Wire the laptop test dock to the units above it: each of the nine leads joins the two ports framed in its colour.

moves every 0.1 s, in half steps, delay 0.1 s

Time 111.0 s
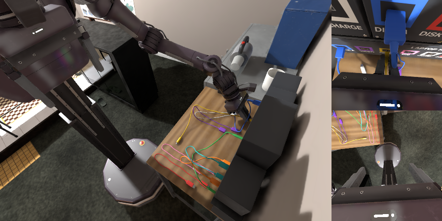C551 R446549312500600500438500421110e382456271 L569655352550578463440500420009e471583417

hold
L519490484
L523490482
L524490480
hold
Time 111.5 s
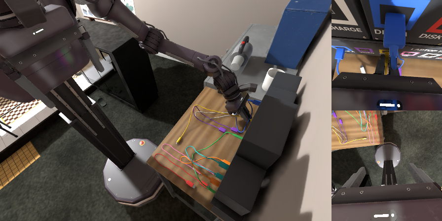C551 R447549312500600500438500421110e382456271 L570655352550578463440500420009e472583417

hold
hold
L521490483
L511492491
L501492498
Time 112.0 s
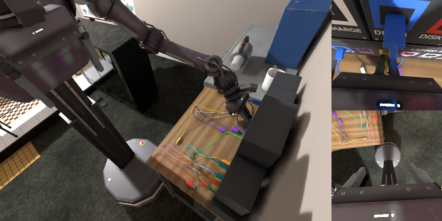C551 R446549312500600500438500421110e382456271 L570655352550578463440500420009e472583416

L497492500
L496494499
L496494499
hold
hold
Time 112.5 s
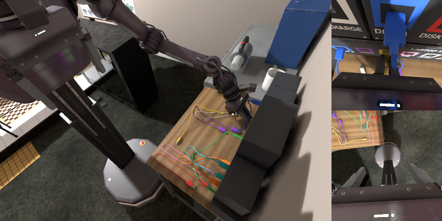C551 R447549311499600500438500422110e382456271 L570655352551577462440500420009e470583418

hold
hold
L497494500500500500511
L498496499
hold
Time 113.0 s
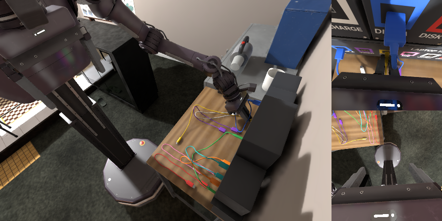C551 R447549311499600500438500422110e382456271 L570655352551577462440500420009e470583418

hold
hold
hold
hold
hold
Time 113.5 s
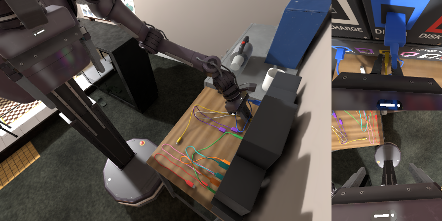C551 R447549311499600500438500421110e382456271 L570654352551577462440500420020e470583418

hold
L482480512500502500500
L466462525500506500500
L447460541502518501500e481476565
L431470549502530501503
L428478550502534501500
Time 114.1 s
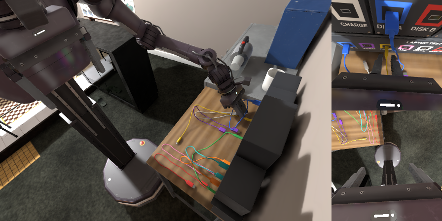C551 R447549311499600500438500421110e382456271 L563648357548577459435500424020e467581428

L430488548500536503500
L433492546500538503500
L433492546503538502503
L434492542503538502500
L436496536502538501500
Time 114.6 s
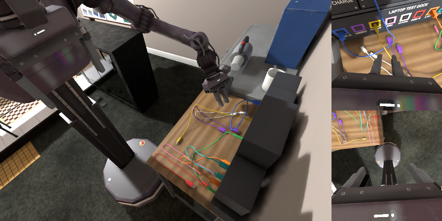C551 R447549311499600500438500422110e382456271 L545645370531579446413500451023e461570445

L436498521502538501500
L438502505502536501500
L442506489503536500500
L442508474503538500500
L445510464502536501500
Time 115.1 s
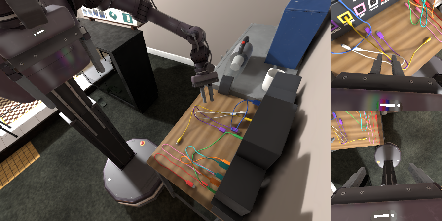C551 R447549311499600500438500421110e382456271 L528645374510580441401500484023e462562451

L445514457502536501500
L444514454503538500500
L444512454503538500500
L444512454503536500500
L446514452503536500500
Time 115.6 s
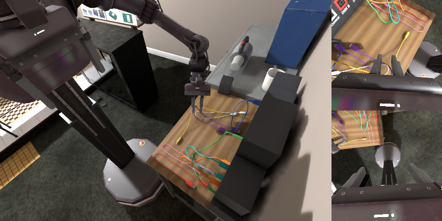C551 R447549311499600500438500422110e382456271 L513649362488581443402500521023e469563446

L446514452503536500500
L446518452501536498500
L444526451501534498500
L447534453503530500500
L460536462503518500500
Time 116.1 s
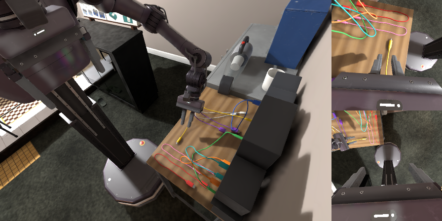C551 R447549311499600500438500421110e382456271 L498655349471583452415500552023e475570435

L476534476500508500500
L487520491
hold
hold
hold
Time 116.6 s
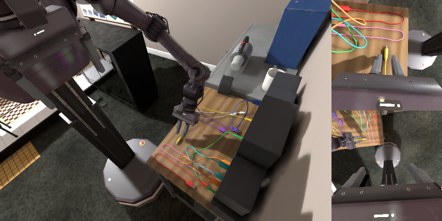C551 R447549311499600500438500421110e382456271 L492662343466583455420500560023e475575428

hold
hold
L500498500
L500498500
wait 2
L491504491
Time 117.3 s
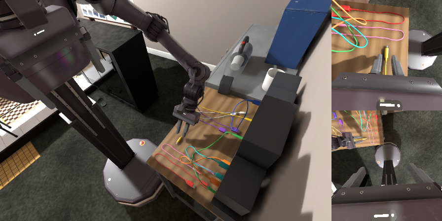C551 R447549311499600500438500422110e382456271 L493662343466583455420500560023e475575428

L487512484
L487518484
L491522489
L493520495
L496514499
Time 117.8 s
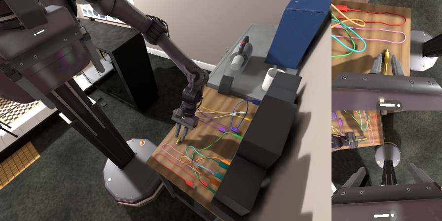C551 R447549311499600500438500421110e382456271 L491666340466583455420500560023e475577425

L497506500
hold
hold
L498498499501500498477
hold
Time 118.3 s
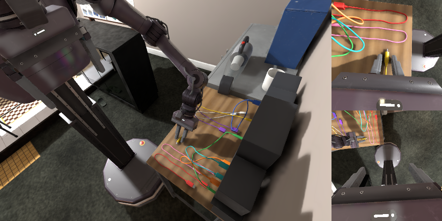C551 R447549311499600500438500421110e382456271 L491668340466583455420500560023e474578424

hold
hold
hold
hold
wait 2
L503474507500492500500
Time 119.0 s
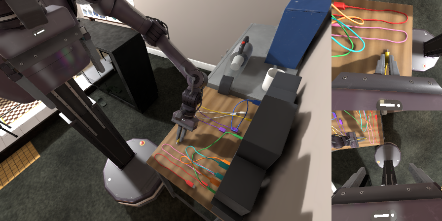C551 R447549311499600500438500421110e382456271 L491668340467583456420500560009e475578424

L511450515500484500500
L526440526500476500500
L539440535500468500500
L551450543500464500500e484470550
L557462545500464500500
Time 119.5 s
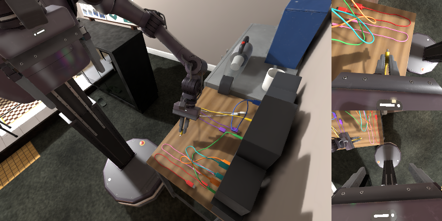C551 R447549311499600500438500421110e382456271 L497656345476583451410500544009e473572435

L561468545498464499500
L561468545498464499500
L560470547500464500500
L562470548500466500500
L562470548500466500500
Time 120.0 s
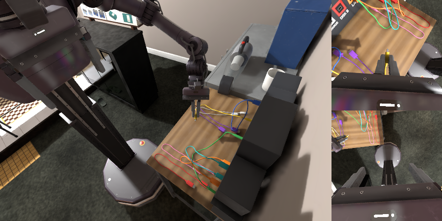C551 R447549311499600500438500422110e382456271 L514647358494583445401500511009e469563446

L562470548500464500500
L560470547501464498500
L560468547501464498500
L560468547500464500500
L560470547500464500500
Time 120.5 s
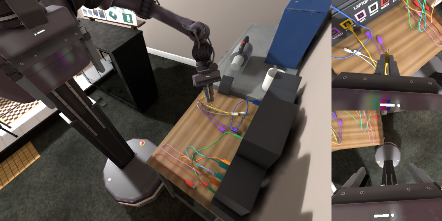C551 R447549311499600500438500421110e382456271 L532639372513583446403500477009e465559452

L560470547501464498500
L560470547501464498500
L562468548500464500500
L562468544500466500500
L569470534500466500500
